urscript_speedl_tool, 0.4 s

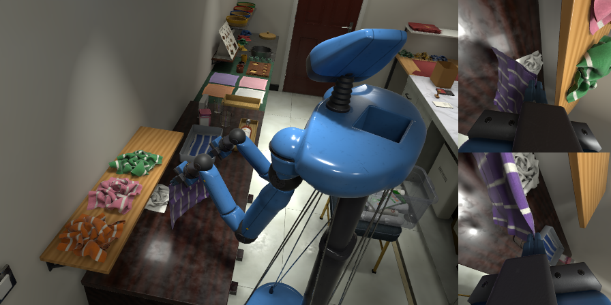R -25 976 1361, -54 76 36, -63 -65 42, 3. L -163 976 1153, -55 76 35, -63 -65 42, 3. Base. Camera 1247, 4 57 82, 100 -7 0

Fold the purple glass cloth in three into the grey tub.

speedl(in_tool([0.000, 0.121, -0.038, -0.19, 0.21, -0.21]), a=5) # right
rq_move(239) # right
speedl(in_tool([-0.002, 0.064, -0.087, -0.17, 0.22, -0.22]), a=5) # left
rq_move(255) # left
set_base([0.000, 0.000, 0.000])
